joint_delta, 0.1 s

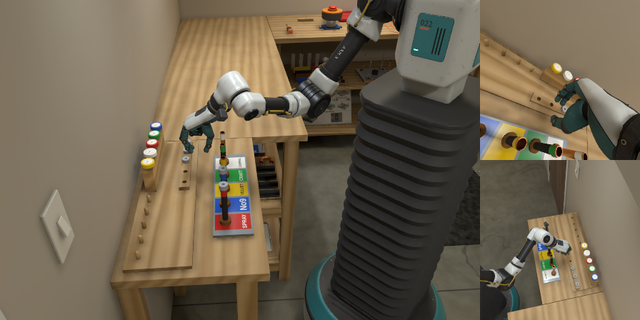R joints 20 20 93 -10 -87 45, 500 -436 135, -1 -5 -100, 63 -77 3, 29, tips 15 25 124, 24 69 125, 7 69 125, -10 39 65, -21 39 59. Torso joints 452. Base. Camera 1108 364 784, -57 -59 -57, -70 71 -3

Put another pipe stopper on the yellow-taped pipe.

R469559455546572519500t500500500i500500500m500500500r500501501l500500501 B500500500
